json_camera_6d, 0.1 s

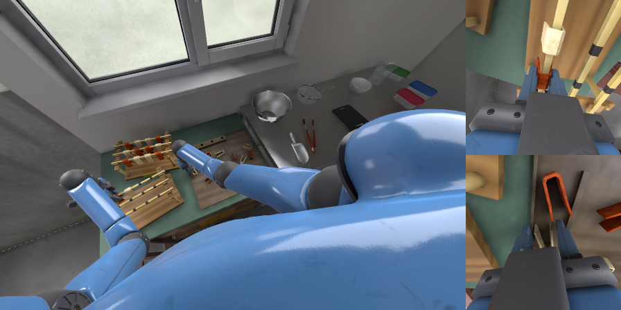R -251 78 932, 0 50 86, 75 -57 33, 42. L -558 199 739, -2 50 87, 56 72 -40, 23. Base. Camera 877, 0 -50 -86
{"right": {"position": [-0.251, 0.078, 0.932], "rotation": [-0.657, -0.651, 0.380, 0.754, -0.569, 0.329], "gripper": 0.042}, "left": {"position": [-0.558, 0.199, 0.739], "rotation": [0.826, -0.479, 0.297, 0.563, 0.722, -0.402], "gripper": 0.023}, "base": [0.000, 0.000, 0.000]}

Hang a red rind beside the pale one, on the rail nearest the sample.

{"right": {"position": [-0.251, 0.080, 0.935], "rotation": [-0.657, -0.653, 0.377, 0.754, -0.569, 0.329], "gripper": 0.042}, "left": {"position": [-0.558, 0.201, 0.741], "rotation": [0.826, -0.479, 0.297, 0.563, 0.722, -0.402], "gripper": 0.021}, "base": [0.000, 0.000, 0.000]}
